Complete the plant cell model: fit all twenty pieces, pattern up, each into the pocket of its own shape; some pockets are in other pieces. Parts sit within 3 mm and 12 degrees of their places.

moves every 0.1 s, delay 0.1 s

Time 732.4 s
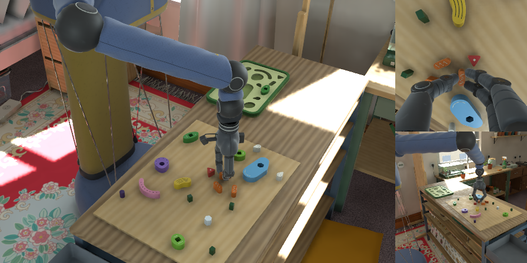C539 R526785553499600500488500599011t500484676i515517678m485517678e429653541

R510481525500498500500
R514487535500497500500
R517493544500495500500
R520498552500493501500e531495510
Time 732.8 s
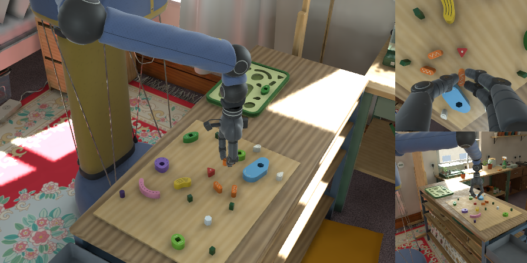C539 R529777563499600500485500599011t500484676i515517678m485517678e432649543

R523500556500491501500e537494513
R525500561500490500500e540498515
R525500562501490500500e539498516
R525501564501490500500e542498519
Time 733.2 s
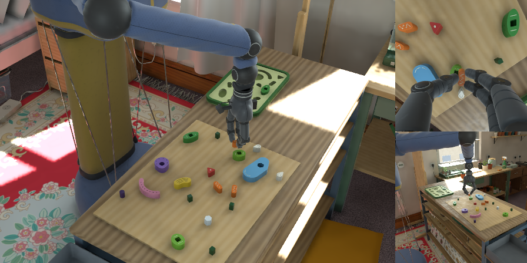C539 R538777586499600500473500596011t500484676i515517678m485517678e448648548

R524501563501490500500e543499522
R524500563500490500500
R524501563500491500500
R525501564501490500500
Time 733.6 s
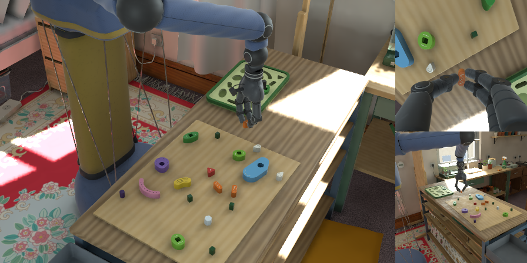C539 R548777612498600500459499591011t500484676i515517678m485517678e467649558

R525500562501490500500e544497533
R525500562501490500500
R525500564500490500500
R525500563500490500500
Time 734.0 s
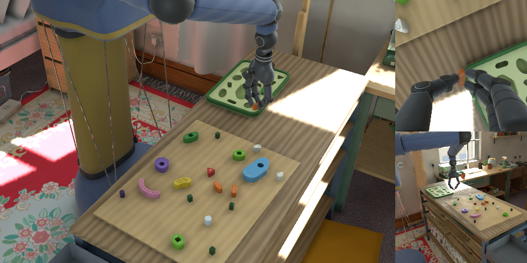C539 R559777639498600501446498584011t500484676i515517678m485517678e487650572

R523501560500491500500e539498541
R522501558501491499500e534497539
R520500553501492499500
R518501547500493500500
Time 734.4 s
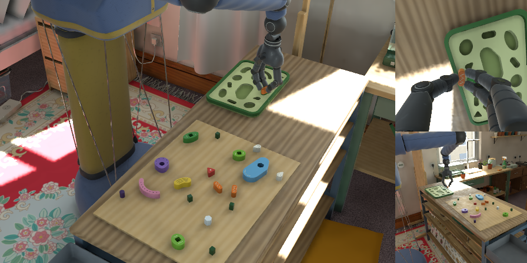C539 R568777665497600500435498576011t500484676i515517678m485517678e504651590

R516501542500494500500
R514503536
R512505531501498499500
R509507525
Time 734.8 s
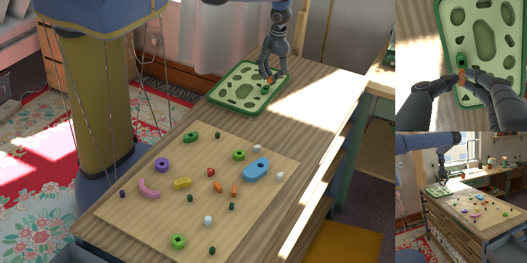C539 R575777683497600500429498570011t500484676i515517678m485517678e514653605

R506508516500499499500
R503510508
R501509503
R499506501
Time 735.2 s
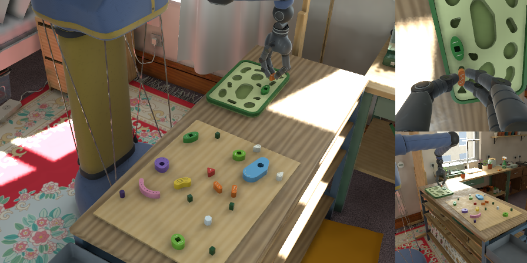C539 R578780690498600501427498569011t500484676i515517678m485517678e517656611

hold
hold
hold
hold
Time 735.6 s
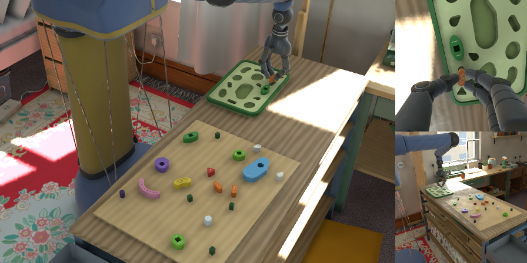C539 R578782690498600501427498569011t500484676i515517678m485517678e518657611

R500502501
R500504500500500501500
R499506500
R499506501e501497503
R499506501
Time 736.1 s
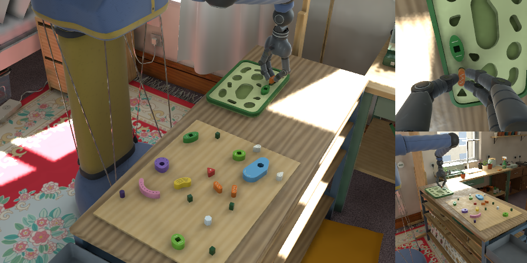C539 R578783690497600501428497569011t500484676i515517678m485517678e518658611

R500506501
R500506501
R500506501
R499506501
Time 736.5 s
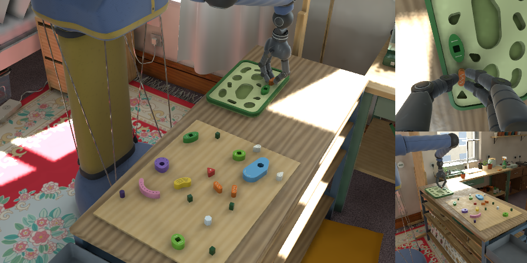C539 R578786690497600501427497569011t500484676i515517678m485517678e518659612

hold
hold
hold
Rt500505498i500496499m500495498
Rt500501500i500499500m500499500
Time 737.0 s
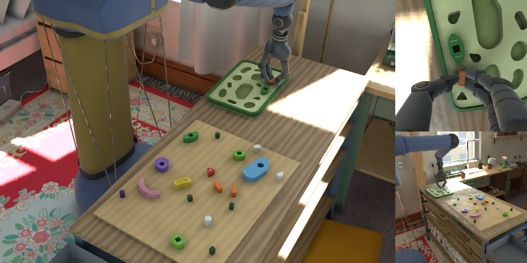C539 R578787690497600501428497569011t500484676i515517678m485517678e518659612

Rt500499500i500501500m500501500
Rt500498500i500502500m500502500
Rt500496500i500503500m500503500
Rt500494500i500504500m500504500
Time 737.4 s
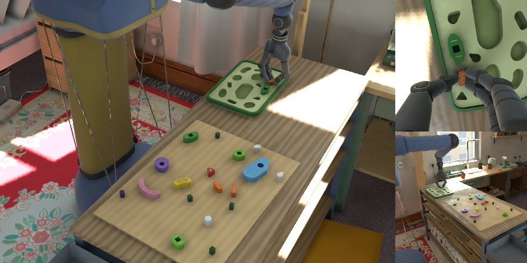C539 R578787690497600501427497569014t500483676i515519678m485519678e518660612

Rt500493500i500504500m500504500
Rt500493501i500502500m500502500
Rt500494501
hold
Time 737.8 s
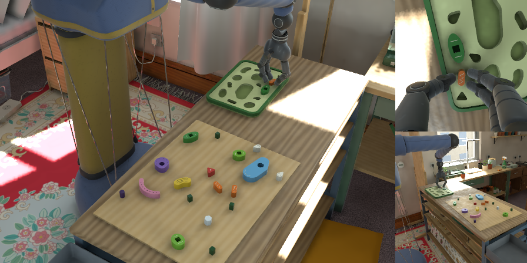C539 R578787690497600501427497569024t500476676i515523678m485523678e518660612

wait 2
R500498500
R500491500
R499484498
R494481490t500501500
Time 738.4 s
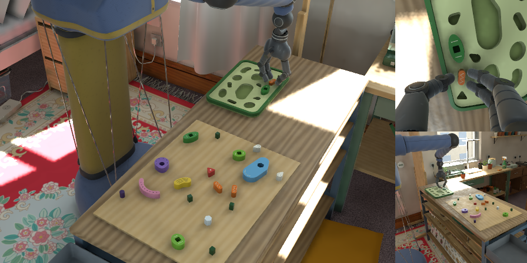C539 R578785690497600501428497569027t500474677i515523678m485523678e518658611

R488482478t500502500
R482488466500501501500t500503500
R478494457e474485462
R474498449500501500500e468486457
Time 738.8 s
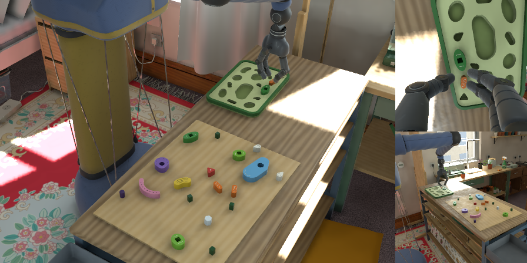C539 R573778681497600501428497569025t500475677i515523678m485523678e512653602

R471500444499502500500e463488454
R469501440e458492452
R468500439500502500500e454489453
R468500439500502500500
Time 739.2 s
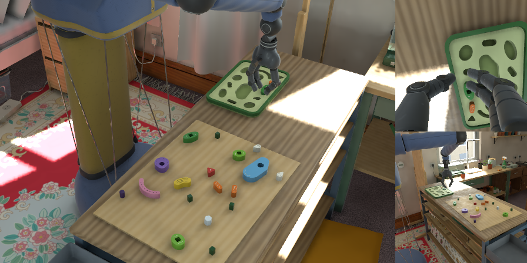C539 R562777657498600500429498571024t500476677i515523678m485523678e497650583

R468500438
R469501437499502500500
R469501438e450492466
R468501437500502500500e448489469
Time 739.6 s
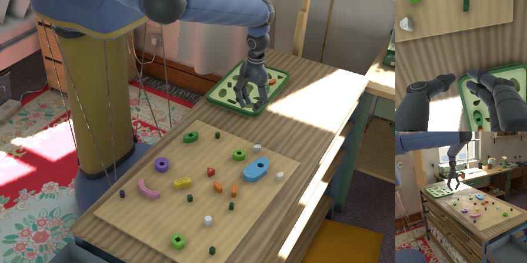C539 R549777630499600501431499573024t500476677i515523678m485523678e476648564

R468500439500502500500
R468500439499502500500
R469499438499502500500
R470500441499502500500e450493481
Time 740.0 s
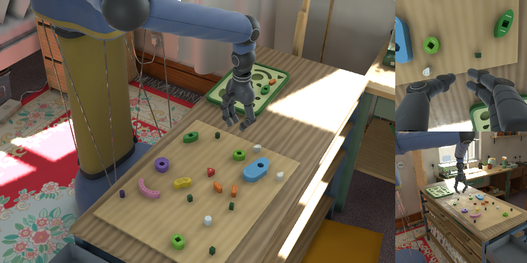C539 R536777602499600501433499574024t500476677i515523678m485523678e453646551

R471500445499502500500e454491485
R474500450e459493488
R476500454500501500500e463497490
R480501461500501500500e468497492
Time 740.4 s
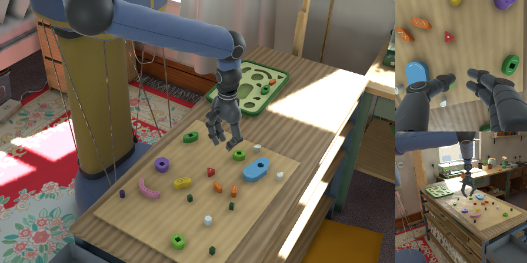C539 R524777577499600500435499576024t500476677i515523678m485523678e434644544

R483501466499501500500
R486502473
R489502478
R493505487
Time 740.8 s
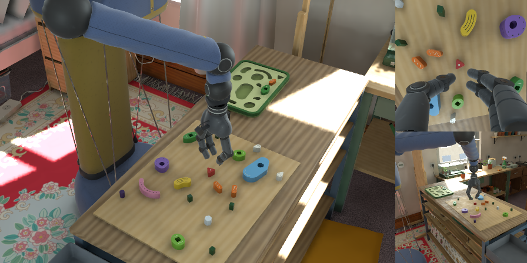C539 R517777562499600501436499577024t500476677i515523678m485523678e422644541

R495506493
R498505498
hold
R500501502
